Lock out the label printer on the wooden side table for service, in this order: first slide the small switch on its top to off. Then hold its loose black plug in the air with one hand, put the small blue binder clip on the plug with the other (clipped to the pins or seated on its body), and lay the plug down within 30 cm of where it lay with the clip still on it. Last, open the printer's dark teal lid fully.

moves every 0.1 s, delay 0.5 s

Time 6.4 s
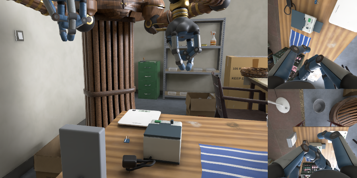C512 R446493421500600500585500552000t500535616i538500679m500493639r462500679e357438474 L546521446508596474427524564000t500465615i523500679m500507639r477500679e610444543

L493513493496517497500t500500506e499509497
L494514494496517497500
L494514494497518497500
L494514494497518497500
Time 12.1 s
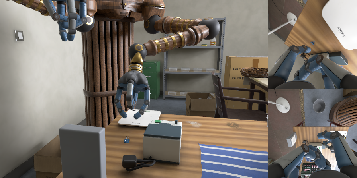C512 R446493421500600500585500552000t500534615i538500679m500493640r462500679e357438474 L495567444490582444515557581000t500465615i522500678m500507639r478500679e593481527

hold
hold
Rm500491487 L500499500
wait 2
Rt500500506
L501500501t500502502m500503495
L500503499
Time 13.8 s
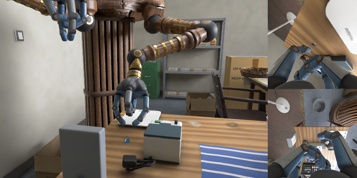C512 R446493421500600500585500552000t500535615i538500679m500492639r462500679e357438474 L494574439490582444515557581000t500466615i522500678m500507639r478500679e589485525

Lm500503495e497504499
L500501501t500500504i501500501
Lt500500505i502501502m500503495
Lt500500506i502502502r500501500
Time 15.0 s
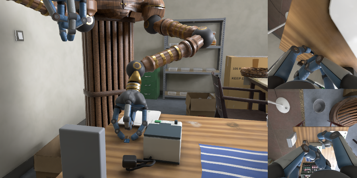C512 R446493421500600500585500552000t500535615i538500679m500493639r462500679e357438474 L493585435489582444515557581000t500465615i521500678m500506640r478499679e585492525

Lt500500505i497499500m500503495
Lt500500506
Lt500500506r503500500
Lt500500507r503500500
Lt500501506i499500500
Lt500502503i499500500m500503495r503500500
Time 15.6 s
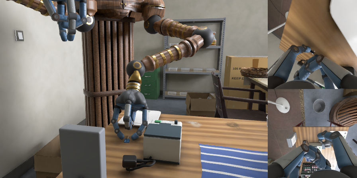C512 R446493421500600500585500552000t500535615i538500679m500492639r462500679e357438474 L493585435490582444515557581000t500466615i523501679m500507639r479500679e585492525

Lt500502502i498499500r503500500
Lr503500500
Lt500501503m500503495r503501500
Lt500501504r503501500
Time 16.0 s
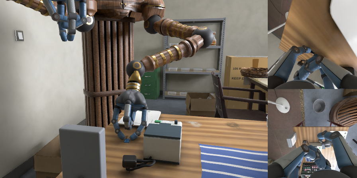C512 R446493421500600500586500552000t500535615i538500679m500493639r462500679e357438474 L493585435490582444515557581000t500465615i520500679m500506640r482500679e585492524

Lt500501505m500503495r503502500
Lt500500506r503502500
Lm500503495r503502499
Lt500500507
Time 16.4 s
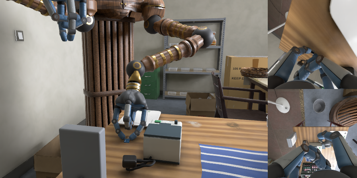C512 R446493421500600500585500552000t500535615i538500679m500492639r462500679e357438474 L493585435490582444515557581000t500466614i518499679m500506639r486500679e585492524

Lt500501506r503501499
Lt500502503m500503495
Lt500502502i499500500
Lr502500500
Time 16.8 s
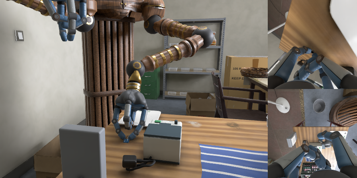C512 R446493421500600500585500552000t500535615i538500679m500493639r462500679e357438474 L493585435490582444515557581000t500465615i518499679m500506639r489500679e585492524

Lt500501503m500503495r501499499
Lt500501504i498499499m500503495
Lt500501505r499499499
Lt500501506m500503495
Lt500500506i498500500
L501496501t500501505r501501500
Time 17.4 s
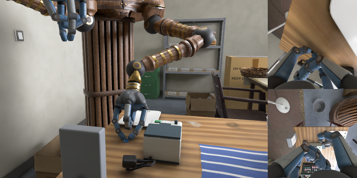C512 R446493421500600500585500552000t500535615i538500679m500492639r462500679e357438474 L493585435490582444515557581000t500465615i518499679m500506640r491500679e585492524

L501493501t500502503i498499500m500503495r503501500
L500492501t500502502r503502499
L500493501m500503495r503501499
L500495501i498500499m500503495
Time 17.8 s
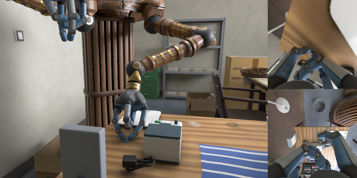C512 R446494421500600500585500552000t500535615i538500679m500493639r462500679e357438474 L493585435490582444515557581000t500465615i518498679m500506639r490499678e585492524

Lt500501504
Lt500500505r502499499
Lt500500506i497499500m500503495r502498499
Lt500500506r502497498
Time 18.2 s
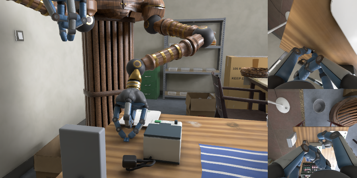C512 R446493421500600500585500552000t500535615i538500679m500492639r462500679e357438474 L493583434490582444515557581000t500466615i517497680m500506639r490500679e585491524

hold
hold
hold
R502503500500501499500 L500494502e501496500
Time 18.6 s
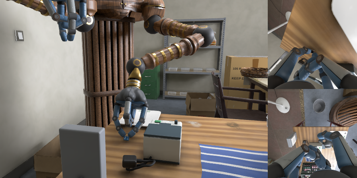C512 R446493421500600500585500552000t500535615i538500679m500493639r462500679e357438474 L493582434490582444515557581000t500466615i517497680m500506639r490501679e585490524

R504508498500502496500 L501488503e501492499
R507516494501504493500 L501480503e503487499
R510524491501506490500 L501474502500501500500e504484499
R514532488502508487500 L504470494500505501500e507479500
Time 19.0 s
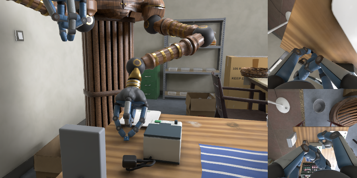C512 R446493421500600500585500552000t500535615i538500679m500492639r462500679e357438474 L493582434490582444515557581000t500465616i517496681m500505640r490498678e585490524

R516536486502510485500 L507470485500510500500e507475500
R517538485501510484500 L509474477500514500500e504475499
R517539485501510484500 L509477473500517500500
R516539485501510484500e495551504 L510478471500518500500
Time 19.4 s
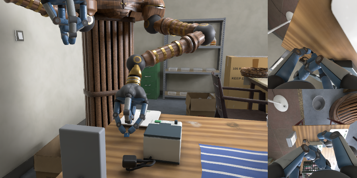C512 R448497420506600501587495549000t500535615i538500679m500493639r462500679e356442474 L493577435490582444515557580000t500465615i517496681m500505640r490498678e586487524

R516539485501510484500e498551505 L510479471500518501500
R516537486501510484500e499550507 L509479472500517501500
R516536487501509485500e501550508 L509479473500517501500e492497495
R515536487501509485500e504551509 L509480473500517500500e489506494
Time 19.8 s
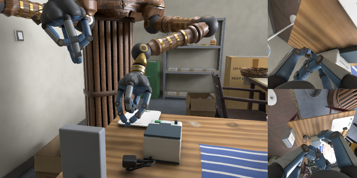C512 R455513413526597503590475537000t500535615i538500679m500492639r462500679e353460473 L495566429482582445526557578000t500465615i516496681m500505640r490498678e590477525

R516537486501510485500e506551510 L509480473499516500500e485515493
R516538485501510484500e509552512 L508483476499515500500e482518491
R517539486502510484500e512554514 L507485479499514500500e479516490
R517539486502510484500e516554515 L505488485500510500500
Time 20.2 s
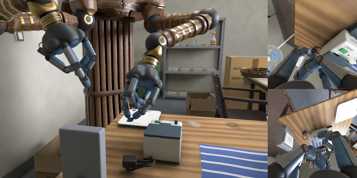C512 R463530406548588501586453522000t500535615i538500679m500493639r462500679e352480475 L499557416469582452545557568000t500465615i516496681m500505640r490498678e589469524

R517539485501511484500e519553516 L503492491500506500500
R515536487501510485500e520548516 L502495496499503500500
R513531489501509487500e520541514
R510522492500507491500
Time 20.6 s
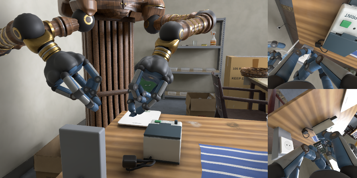C512 R471546400566575496575435510000t500535615i538500679m500492639r462500679e354502480 L502549405458582461560557555000t500465615i516496681m500506639r490498678e584473521

R507514495500505494500
R503506498
R501502500
hold
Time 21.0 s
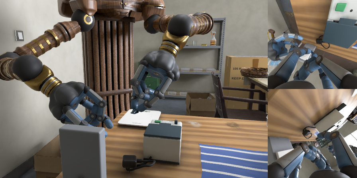C512 R478563393580559488559419497000t500535615i538500679m500492639r462500679e361523486 L504545400454582466566557549000t500465615i516496681m500505640r490498678e579475519

L500499502
hold
R500498501
hold
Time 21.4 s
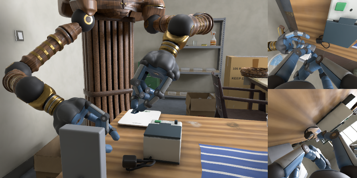C512 R482570390585551483550414492000t500535615i538500679m500492639r462500679e366532490 L504545399454582466566557548000t500464615i516496681m500506639r490498678e579475519

hold
hold
hold
hold
L500498502
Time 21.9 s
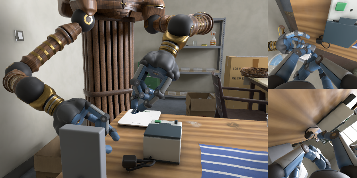C512 R482570390584551483550414492000t500535615i538500679m500492639r462500679e366532490 L504545400454582466566557548000t500465615i516496681m500505640r490498678e579475519

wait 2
L500499502
Rm500491487
R502499501
R505501498
R511504494
R519508490500499500500
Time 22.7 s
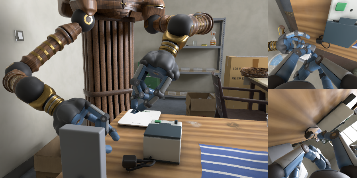C512 R482570390584551483550414492000t500535615i538500679m500492639r462500679e366532490 L504545400454582466566557548000t500465616i516496681m500505640r490498678e579475519

R523511488
R519513490500499500500e521500484
R513513494
R507511498
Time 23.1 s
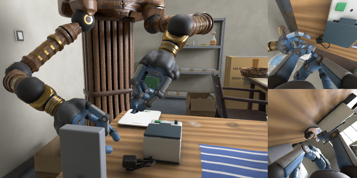C512 R482570389584551483550414492000t500535615i538500679m500492639r462500679e366532489 L504545400454582466566557548000t500464615i516496681m500505640r490498678e579475519

R504509501r500500499
R502508501
R503506501
hold
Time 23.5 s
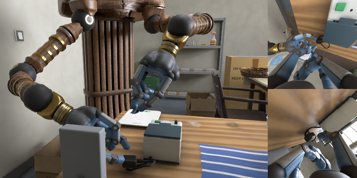C512 R491575384585551485550414493000t500535615i538500679m500492639r462500679e375533483 L504545400454582466566557548000t500465616i516496681m500505640r490498678e579475519

hold
hold
hold
Ri496500500r505500501
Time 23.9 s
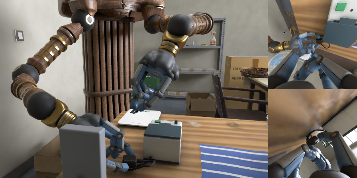C512 R493580383585551485550414493000t500535615i538500679m500492639r463500679e378535483 L504545400454582466566557548000t500465615i516496681m500505640r490498678e579475519

Ri491500501r509500501
Ri491500501r509500501
Ri490500501r510500501
Ri490500500r510500500
Ri490500500r510500500
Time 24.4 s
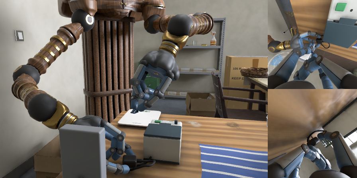C512 R493581383585551485550414493000t500535615i538500679m500492639r463500678e378535483 L504545400454582466566557548000t500465615i516496681m500505640r490498678e580475519

Ri490500499r510500499
Ri490499499r510499499
Ri489499498r510498499
Ri488499497r512497497
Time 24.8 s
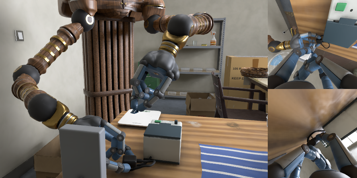C512 R493581383585551485550414493000t500535615i529500681m500492639r472500680e378535483 L504545400454582466566557548000t500465615i516496681m500505640r490498678e580475519

Ri487499496
hold
hold
R500496501
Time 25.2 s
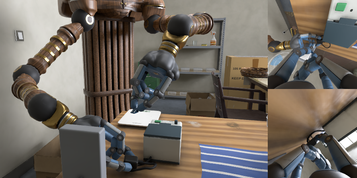C512 R493581383585551485550414493000t500535615i527501684m500492639r475501683e378535483 L504545400454582466566557548000t500465615i516496681m500505640r490498678e579475519

R500491502
R500484503500499500500
R498480506500496500500e497490493
R495478508500493500500e497488492
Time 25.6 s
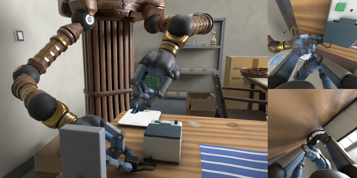C512 R493581383585551485550414493000t500535615i527501686m500492639r476501685e378535483 L504545400454582466566557548000t500465615i516496681m500505640r490498678e579475519

R494478510500491499500e499490492
R494479512501491499500e500491492
R494480512501491499500e500490492
R495483510500492499500
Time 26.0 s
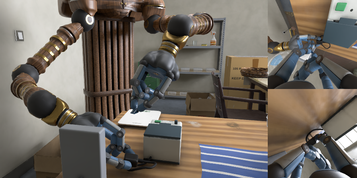C512 R493578384585551485550414493000t500535615i527499686m500492639r475497685e377534482 L504545400454582466566557548000t500465615i516496681m500506639r490498678e579475519

R497488507500494500500
R499493504500496500500
hold
hold
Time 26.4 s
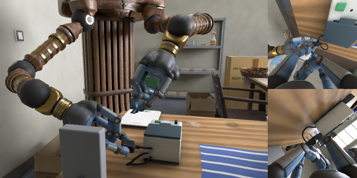C512 R491569388586550495550414498000t500535615i527499686m500492639r475497685e374529480 L504545400454582466566557548000t500465615i516496681m500505640r490498678e580475519

hold
hold
R500499502500500499500 L500501501499500502500
R500499502499500498500 L501503501499501504500
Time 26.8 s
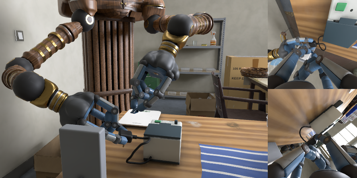C512 R489564390586550503550413502000t500535615i527499686m500492639r475497685e374527478 L504545400454582466566557548000t500464615i516496681m500506639r490498678e580475519

R500499502497500496500 L501507500498501506500
R500499502497500496500 L501509498496501508500
R500500502497500496500 L501511498496502510500
R499499501497500495500 L501511498496502510500
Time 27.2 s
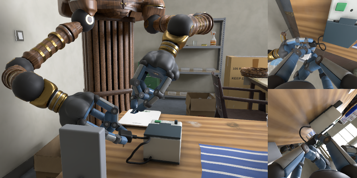C512 R489564390587550503550413503000t500535615i527499686m500492639r475497685e374527478 L504545400454582466566558548000t500465615i516496681m500505640r490498678e580475519

R500500502497500496500 L500512498496501509500
R500499502498500497500 L498512497496501509500
L494511497497501507500
L491511496498501504500
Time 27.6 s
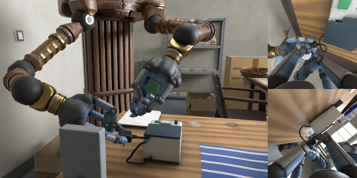C512 R489564391589546501546411505000t500535615i527499686m500492639r475496685e374530481 L503549398445575464561566545000t500464615i516496681m500506640r490498678e581482520

R500499502499500500500 L491507496
L493506498
L496501499
L499499501
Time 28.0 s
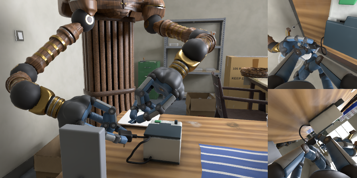C512 R489564391591541500541409508000t500535615i527499686m500492639r475496685e375533483 L503554397435565462552575540000t500465616i516496681m500505639r490498678e581494523

hold
hold
hold
L499500501
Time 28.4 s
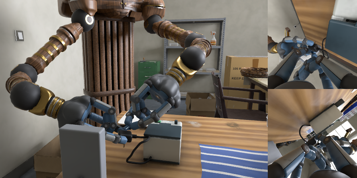C512 R489564391591541500541409509000t500535615i527499686m500492639r475496685e375534484 L499558394433564462551577538000t500464615i516496681m500505639r490498678e576499522

L498502501e492499496
L497503501
L498503500
hold
hold
